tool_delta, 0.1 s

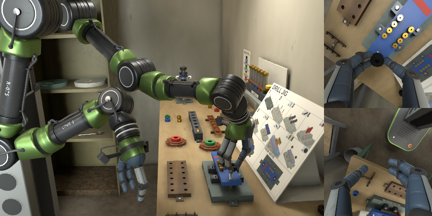R -90 428 685, 0 100 0, -53 0 85, 46, tips 0 -32 145, 12 31 146, -12 31 147. L 193 423 797, -14 99 0, 81 11 57, 23, tips 0 20 145, 12 -20 147, -12 -19 147. Base. Camera 531, -1 29 96, 100 4 0

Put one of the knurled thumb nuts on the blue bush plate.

R500500500500500500501t500500500i500500500m500500500 L500500502501500500485t500492497i500509497m500508498 B500500500
